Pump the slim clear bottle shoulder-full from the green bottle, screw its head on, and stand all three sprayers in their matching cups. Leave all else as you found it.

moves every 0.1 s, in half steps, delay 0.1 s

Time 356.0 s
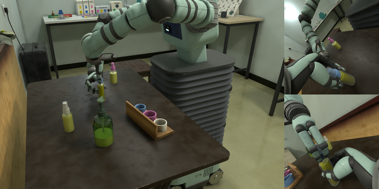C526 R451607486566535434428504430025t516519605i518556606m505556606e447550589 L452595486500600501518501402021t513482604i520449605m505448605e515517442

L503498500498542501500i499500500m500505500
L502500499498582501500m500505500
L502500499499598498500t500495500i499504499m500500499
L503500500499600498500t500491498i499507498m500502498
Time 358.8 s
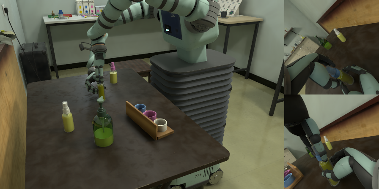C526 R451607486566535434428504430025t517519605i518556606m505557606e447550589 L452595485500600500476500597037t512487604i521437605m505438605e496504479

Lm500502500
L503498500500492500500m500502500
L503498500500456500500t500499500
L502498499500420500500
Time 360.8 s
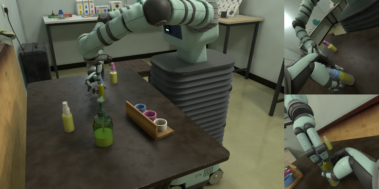C526 R451607486566535434428504430025t517519605i518556606m505557606e447550589 L452595485500600500515500401036t513485604i520436605m505436605e515518442

hold
L501498502
L501498502500500500500t500498500i500502500m500502500
Lt500495500i500504500m500504500
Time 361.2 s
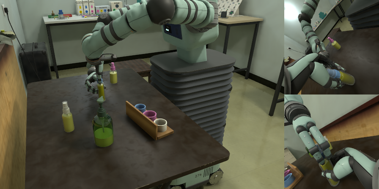C526 R451607486566535434428504430025t517519605i518556606m505557606e447550589 L452595486500600500518500402036t513485604i520436605m505436605e515518442

Rt501547474i497468484m499480491 Li500504500
Lt500496500i500504500m500504500
Lt500501500i500504500m500504500
Ri496469485 Li500504500m500504500
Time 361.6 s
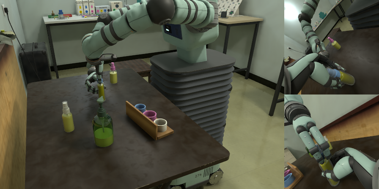C526 R451607486566535434428504430025t516519605i520556606m505557606e447550590 L452595486500600500518500402028t513481605i520441605m505441605e515518442

Li500504500m500504500
Li500504500m500504500
Li500504500m500504500
Li500504500m500504500
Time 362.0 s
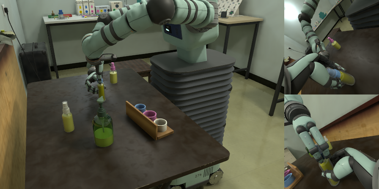C526 R451607486566535434428504430025t516519605i520556606m505557606e447550589 L452595486500600500518500402024t513483605i520446605m505446605e515518442

Li500504500m500504500
Li500504500m500504500
Li500504500m500504500
Lm500504500
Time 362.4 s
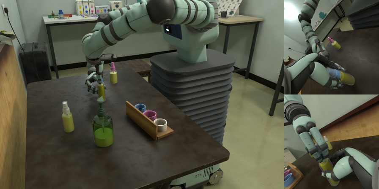C526 R451607486566535434428504430025t516519605i520556606m505557606e447550589 L452595486500600501518500402020t513483605i520450605m505450605e515518442

Lt500496500i500501500m500500499
Lt501491499i499502499m500501499
L502498499t501487498i499504498m500503498
Lt501488497i499505498m500505498
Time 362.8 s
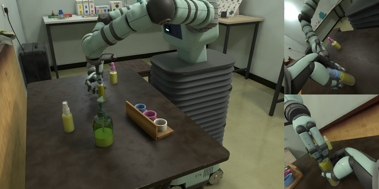C526 R451607486566535434428504430025t516519605i520556606m504557606e447550589 L452595486500600500518500402018t513481605i520450605m505450605e515518442

Lt501488498i499507498m500507498
hold
hold
Lt501488497
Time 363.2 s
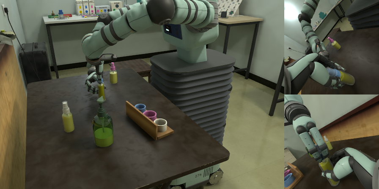C526 R451607486566535434428504430025t516519605i520556606m504557606e447550589 L452595486500600501518501402017t513480605i521451605m506451605e515518442

hold
hold
L501498502500508500500
L503498500500544500500
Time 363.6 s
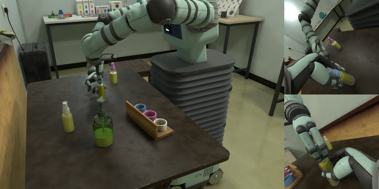C526 R451607486566535434428504430025t516519605i520556606m504557606e447550589 L452595486500600501517501402017t513480605i521451605m506451605e515518442

L503498500498580501500
L500498500498596501500
L501498502500600500500
L503498500500602500500
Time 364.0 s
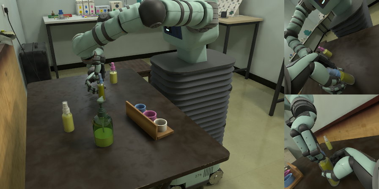C526 R451607486566535434428504430025t516519605i520556606m504557606e447550589 L452595485499600500459500409017t514480605i521451606m506451605e504523453

L503498500498602501500
L502498499498600501500
L502498499497600500500
L502500499498602501500
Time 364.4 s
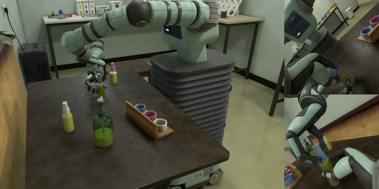C526 R451607486566535434428504430025t516519605i520556606m504557606e447550589 L453595485500600501407500463017t514480605i521451606m506451605e495523469

L502498499498602501500
L502498499498602501500
L500498497498602501500t498489497e496460537
L500498497498602501500
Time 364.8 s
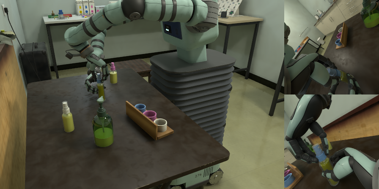C526 R451607486566535434428504430025t516519605i520556606m504557606e447550590 L453596485500600501407500538017t514480605i521450606m506451605e493516478

L499498498498602501500
L499498498500604503500
L500498500501596502500
L501498502501560502500
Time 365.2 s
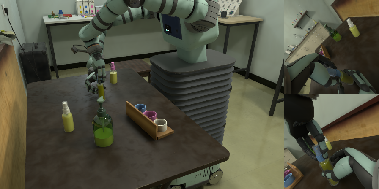C526 R451607486566535434428504430025t516519605i520556606m504557606e447550590 L453596485500600500459500591017t513480604i521451606m506451606e495506479

Rt503547474 Lt500492498i499505498m499505497
Lt500497499i499502499m500502499
Lt500501500i500499500m500499500
Lt500502500i500499500
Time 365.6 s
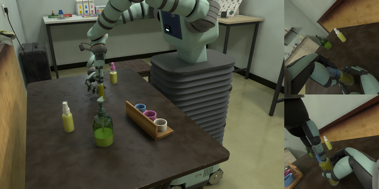C526 R451607486566535434428504430025t516519605i520556606m504557606e447550590 L452596485500600500476500597018t513480604i521449606m505450606e496505478

Lt500502500i500499500m500499500
Lt500503500i500499500m500498500
Lt500506500i499494499m500493499
Lt500507500i500487499m500487499
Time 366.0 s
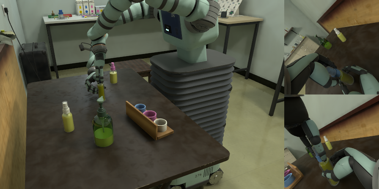C526 R451607486566535434428504430025t516519605i520556606m504557606e447550590 L453596485500600500476500597023t513482604i521447606m506447606e496505478

Lt500504500i499487498m500486498
Lt500500501i499493500m500493500
Lt500497500i499499500m500499500
Li500502501m500502501
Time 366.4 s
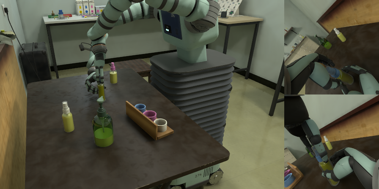C526 R451607486566535434428504430025t516519605i520556606m504557606e447550589 L452596485500600500476500597040t513487605i520435605m506434605e496505478

L502498499500494500500m500502500
L502498499500458500500
L502498499500420500500
L503500500502404499500
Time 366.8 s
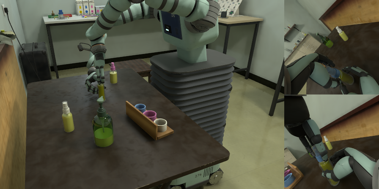C526 R451607486566535434428504430025t516519605i520556606m504557606e447550589 L453596485499600500455500589035t513484604i520437606m506436605e494508480

L503500500502400499500
L503498500500400500500
L503498500500400500500
L503498500500400500500
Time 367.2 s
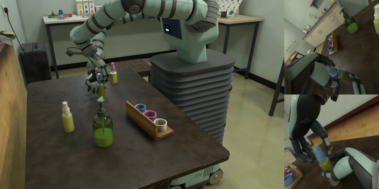C526 R451607486566535434428504430025t516519605i520556606m504557606e447550589 L453596485500600500405500532035t513484604i520437606m506436605e493518477

L503498500500400500500
L503498500502402499500
L503500500502402499500
L503500500500400500500
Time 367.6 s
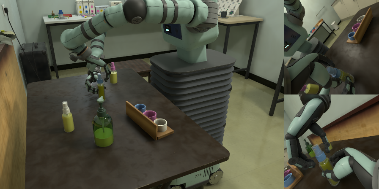C526 R451607486566535434428504430025t516519605i520556606m504557606e447550590 L453596485500600500409500458035t513484604i520437606m506436605e496523465

L503498500501400502500
L500496500501400502500
L500498500500400500500e552490432
L501498502500400500500
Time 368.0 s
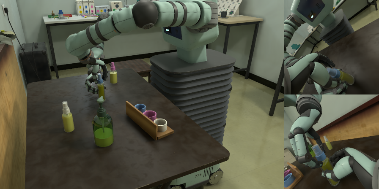C526 R451607486566535434428504430025t516519605i520556606m504557606e447550590 L452596485500600500465500406035t513484604i520437606m506436605e507522449

L501498502501408502500
L501496502502442503500
hold
hold
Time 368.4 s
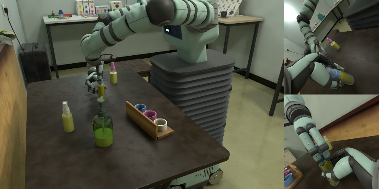C526 R451607486566535434428504430025t516519605i520556606m504557606e447550590 L452596485500600501518501402035t513484604i520437606m506436605e515519441

hold
hold
Lt500498500i500504500m500502500
L501498502497500500500t500496500i500506500m500505500
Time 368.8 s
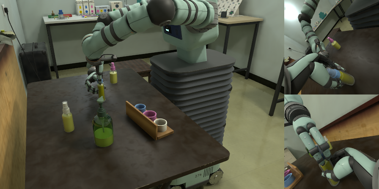C526 R451607486566535434428504430025t516519605i520556606m504557606e447550590 L452596486500600501518501402035t513484604i520437606m506436605e515519441

Rt504547474i496469484 Li500506500
Lt500496500i500506500m500505500
Lt500496500i500506500m500505500
Lt500501500i500506500m500505500
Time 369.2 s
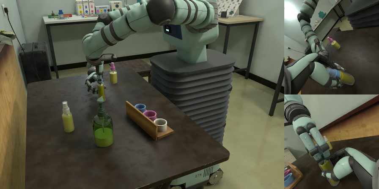C526 R451607486566535434428504430025t517519605i520556606m504557606e447550590 L452596486500600500518499402026t513481604i520444606m506442605e515518442

Li500506500m500505500
L501496502500508500500i500506500m500505500
L501498502500544500500i500506500m500505500
L502500499500582500500i500507499m500505500
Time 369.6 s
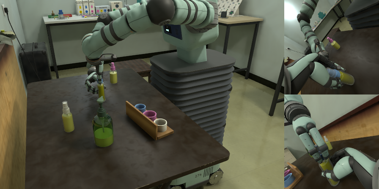C526 R451607486566535434428504430025t517519605i520556606m504557606e447550590 L452596486500600499511499401021t513483604i520450606m506448605e513520443

L502500499500598500500i499502499m500505500
L501498502500600500500i499501499m500505500
L503498500499600498500t500495500i499505499m500500499
L503498500497602500500t500490499i499508498m500501499
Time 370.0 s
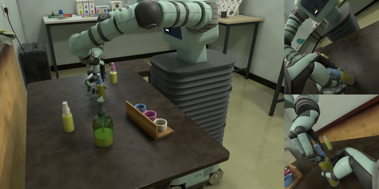C526 R451607485566535434428504430025t518519605i520556606m504557606e447550589 L452596485500600500442500419019t513483604i520450606m506453606e500524458

L503498500498600501500t500487498i498510497m499503498
L504498499500600500500m499504498
L504498499499602498500t501490498i497511496
L502498499497602500500
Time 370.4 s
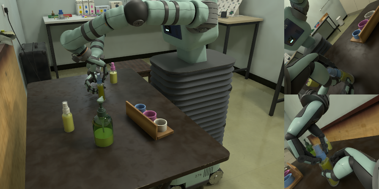C526 R451607486566535434428504430025t518519605i520556606m504557606e447550589 L453596485500600500404500472016t512480605i521451607m505453605e495523469

L502498499498602501500e491468546
L502498499500602500500
L502498499500602500500
L500498497500602500500
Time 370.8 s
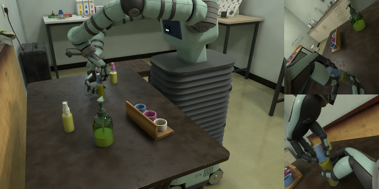C526 R451607486566535434428504430025t517519605i519556606m504557606e447550590 L453596485500600500412500547016t513480605i521451607m505453604e492516479

L500498497500602500500
L500498500500594500500
L502498503503560500500
L502498503503522500500t501492498i498508497m500502499
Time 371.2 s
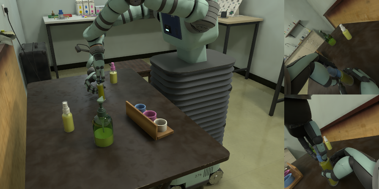C526 R451607486566535434428504430025t517519605i519556606m504557606e447550590 L452596484500600499467501594016t513480605i521451607m505453604e495507479

Lt500497499i499503499m500501499
Lt500501500i500499500m500499500
Rt502547474m499481491 Lt500502500m500499500
Lt500503500i500499500m500499500
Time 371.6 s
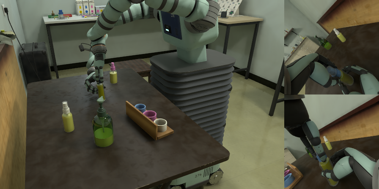C526 R451607486566535434428504430025t517519605i519556606m504556606e447550590 L452596485500600499477501597019t513481604i521448607m505451605e496505478

Rm500482492 Lt500503500i499499499m500498499
Rt502547474m503484494 Lt500506500i499495499m500493500
Ri496468484m503486495 Lt500507500i499487498m500486500
Lt500504500i499487497m501485500
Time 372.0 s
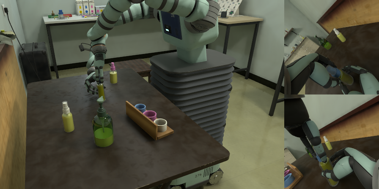C526 R451607486566535434428504430025t517519605i520556606m501556606e447550590 L452596485500600499477501597027t512485604i521444606m505446605e496505478

Rt501547474m502484493 Lt501500500i499492499m501492500
Lt500497500i500499500m501499500
Li500502501
L502498499500494500500t500498500
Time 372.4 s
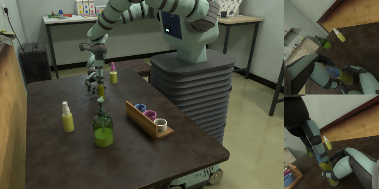C526 R451607486566535434428504430025t517519605i520556606m501556605e447550590 L452596485500600500477500597038t513486604i520435605m506436605e496505478

L502498499503460493500
L500500497507422485500i500501500
L500500497510406486500
L502500499514404488500
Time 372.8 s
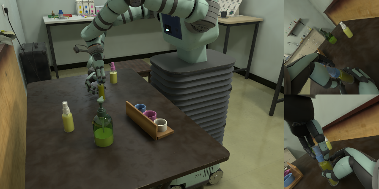C526 R451607486566535434428504430025t517519605i520556606m501556605e447550590 L452596485506600504440500580036t513485604i520436605m506437605e493513480

L503498498515406490500
R504504499 L505498497517406493500
L505500497518406497500
L507500495519406499500
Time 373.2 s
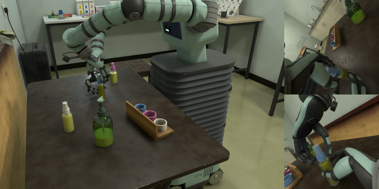C526 R451607486566535434428504430025t517519605i520556606m501556605e447550590 L452596485504598521402499520035t513485604i520437605m506437605e494523472

Rt500547475 L508500497518406502500
L509498499518412505500
L506496498512446504500
L503496500504482502500
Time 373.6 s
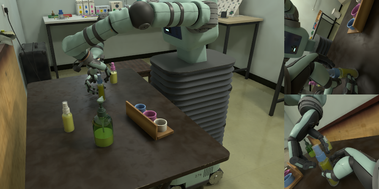C526 R451607486566535434428504430025t517519605i520556606m501556605e447550590 L453596485487595529409500459035t513485604i520437605m506437605e501525456

hold
L502498503500500500500
L503498500
hold
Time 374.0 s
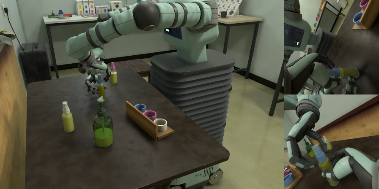C526 R451607486566535434428504430025t516519605i520556606m501556605e447550589 L453596485484594529412500452035t513485604i520437605m506437605e503525453

hold
hold
L503500500
hold
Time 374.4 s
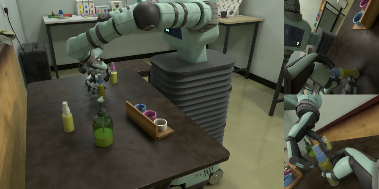C526 R451607486566535434428504430025t516519605i520556606m501556605e447550589 L453596485484594530412500452035t513485604i520437605m506437605e503525453

L502498499
hold
hold
Rt499547474i495468483m503483494 L501496502t500495500i500505500m500505500
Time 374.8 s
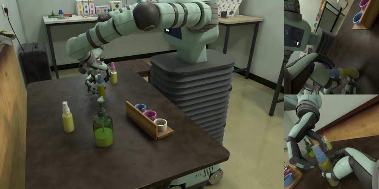C526 R451607486566535434428504430025t516519605i520556606m501556605e447550589 L453596485484594530412500452035t513485604i520437605m506437605e503525453

L500494500501500502500
L500496500i500505500
Lt500496500i500505500m500505500
Rm501481492 Lt500496500i500505500m500505500
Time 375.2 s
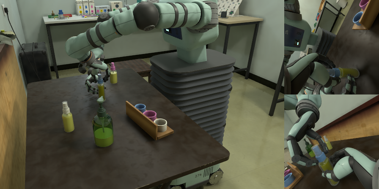C526 R451607486566535434428504430025t515519605i520556606m503557606e447550589 L453596485483594530412500452026t513480604i520442605m506442605e503525453

Lt500496500i500505500
Lt500496500i500505500m500505500
Lt500501500i500501500m500505500
Lm500503500
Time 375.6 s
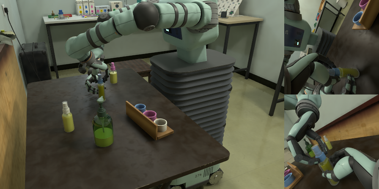C526 R451608486566535434428505430025t515519605i521556606m504557606e447550589 L453596485483594530412500452019t513478605i520446606m506447605e503525453

L502498499500504500500t501489497i499507498m499504498
Rt502547475i495468483 L500498500500532500500t502477493i498512496m499508496
L499498498500562500500t502478493m499509495
L497498500500572500500t502478493i498512496
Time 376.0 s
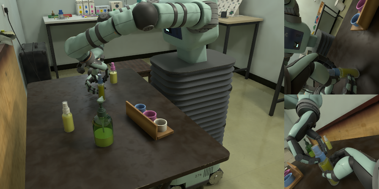C526 R451608486566535434428505430025t515519605i520556606m504557606e447550589 L453596485488594533405500468016t513476604i520446606m505448605e499526459

L497498500498574501500t502476491i498514495m500510495
L497498500498576501500t502475490i498515495m500511495
L497498500498576501500t503473488i498516494m500512494
L498498501500574500500m499512494
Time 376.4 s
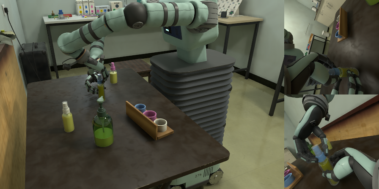C526 R451607486566535434428505430025t515519605i520556606m504557606e447550589 L452596485505594534401500517016t513476604i520447606m505448605e494526471

L498498501500570500500
L499498498498544501500t502474489
L502498499498516501500
Rt503546474i496467482 L503498498
